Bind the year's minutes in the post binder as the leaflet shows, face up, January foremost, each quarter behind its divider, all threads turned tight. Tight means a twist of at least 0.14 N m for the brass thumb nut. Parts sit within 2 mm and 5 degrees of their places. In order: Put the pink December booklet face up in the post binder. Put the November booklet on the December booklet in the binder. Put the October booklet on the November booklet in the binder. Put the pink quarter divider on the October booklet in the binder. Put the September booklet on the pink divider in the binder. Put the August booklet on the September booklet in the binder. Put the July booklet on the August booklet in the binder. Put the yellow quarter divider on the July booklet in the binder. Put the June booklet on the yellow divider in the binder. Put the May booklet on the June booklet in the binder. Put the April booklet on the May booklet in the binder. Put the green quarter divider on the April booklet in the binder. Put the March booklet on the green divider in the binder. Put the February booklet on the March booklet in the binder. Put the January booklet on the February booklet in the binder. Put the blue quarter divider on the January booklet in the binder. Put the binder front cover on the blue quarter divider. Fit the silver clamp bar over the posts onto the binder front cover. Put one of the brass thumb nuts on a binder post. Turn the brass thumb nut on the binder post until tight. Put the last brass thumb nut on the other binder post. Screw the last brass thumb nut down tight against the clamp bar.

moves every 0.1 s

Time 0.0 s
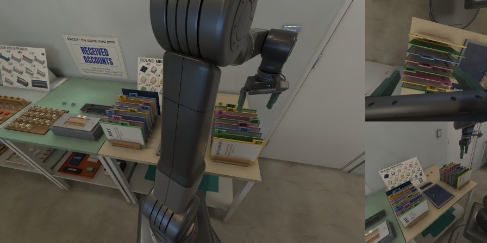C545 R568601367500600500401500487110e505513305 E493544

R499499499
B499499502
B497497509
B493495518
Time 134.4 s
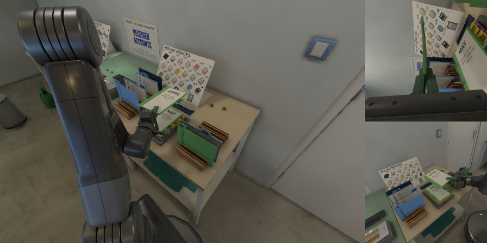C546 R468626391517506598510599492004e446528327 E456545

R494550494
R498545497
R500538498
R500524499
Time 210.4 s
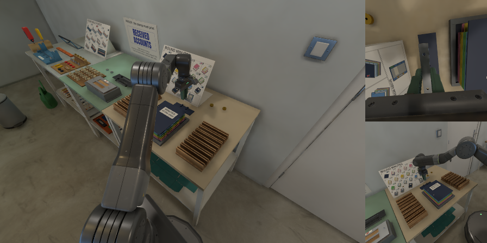C546 R501651449500600501431500428017e472568364 E456545

R486484487500528500500
R478493481500535500500
R472498476500538500500
R469499474500539501500
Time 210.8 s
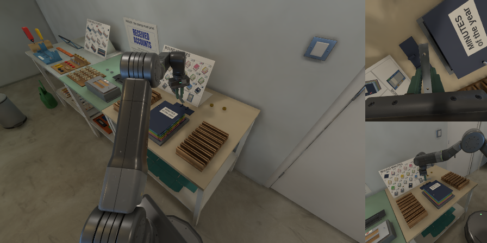C546 R494647444500600500408500461017e467558358 E456545

R467498472500540501500
R467499471500541500500
R467499472500540500500
R468500473500538500500
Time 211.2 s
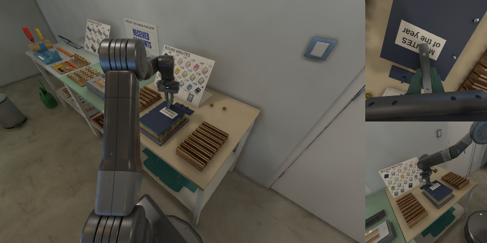C546 R480648432500600501402500519017e460546350 E456545

R471501476500533501500
R476502479500527501500
R484502486500518500500
R492501492500510500500
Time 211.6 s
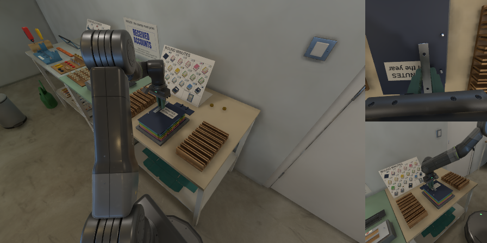C546 R468649423500600501421500561017e455541345 E456545

R496500496
hold
hold
hold
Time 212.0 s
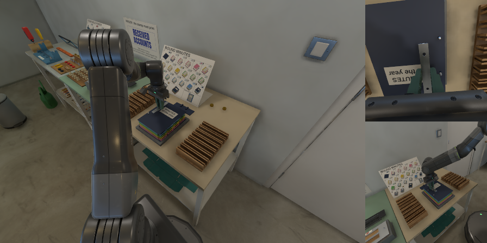C546 R467649422500600500423500564017e455541344 E456545

R498499499
R494499499
R489499499
R484500499
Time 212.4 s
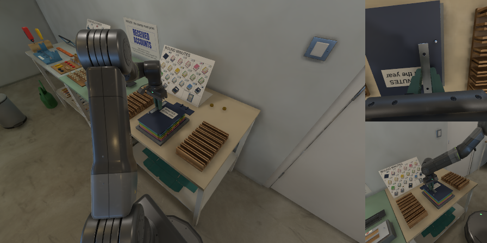C546 R464649422500600500423500564017e454541344 E456545

R482500499
R482501499
R487501499
R492500499
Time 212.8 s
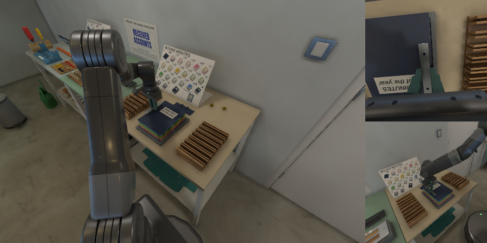C546 R458650422500600500423500564017e450541344 E456545

hold
R499499499
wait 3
R500500499500499500500
R499502499
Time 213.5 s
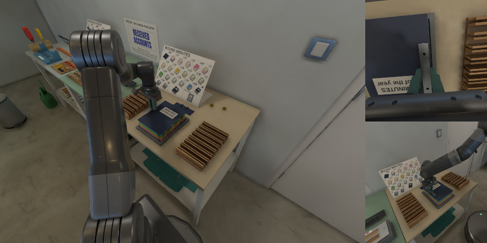C546 R457650422500600500422500563017e450541344 E456545

R499504498
R500504498
R501504499
R500506499
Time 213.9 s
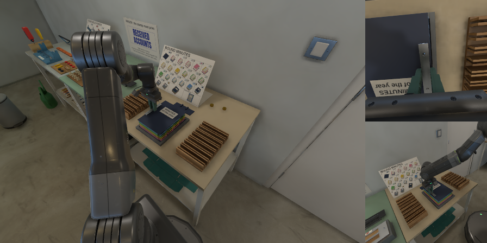C546 R457653422500600500422500563017e450542345 E456545

R500503499
R500501498
hold
R500499499
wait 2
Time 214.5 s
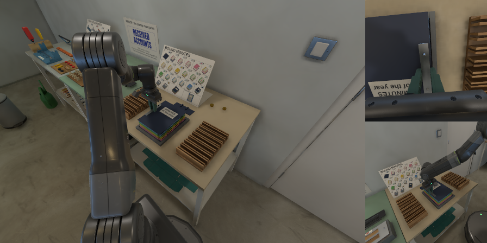C546 R457654422500600500422500563017e450543346 E456545

R500499499500500500518
hold
hold
hold
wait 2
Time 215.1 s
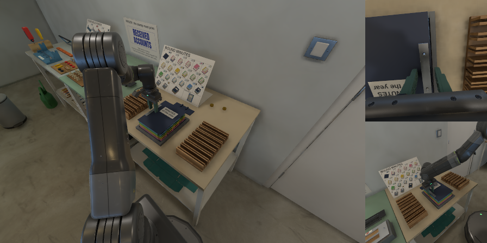C546 R457654422500600500422500563035e450543346 E456545

R500498498500500500507
R500493498
R500485499
R500475499501500500500
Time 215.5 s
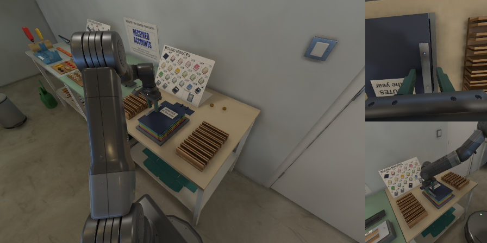C546 R457651422500600500422500563042e450542345 E456545

R502469499
R508471501501500499500
R518478505502500498500
R532488511503500498500
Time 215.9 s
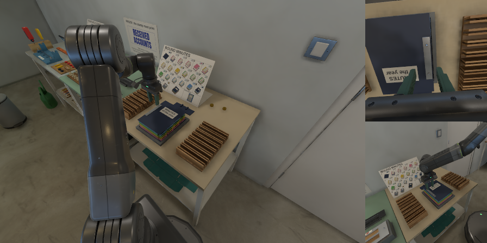C546 R461640424501600502422500563042e452538341 E456545

R547494515503500497500
R560499519504500497500
R567499522505500496500
R571498523505500496500
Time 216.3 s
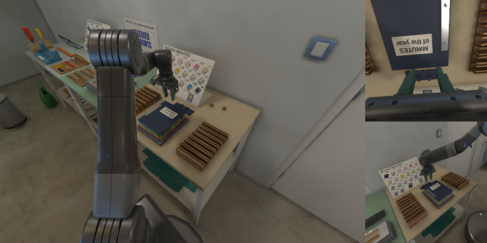C546 R484639432505600508422499563042e462542345 E456545

R571499523505500496500
R572499523505500496500
R572500523505500496500
R571508523505501496500
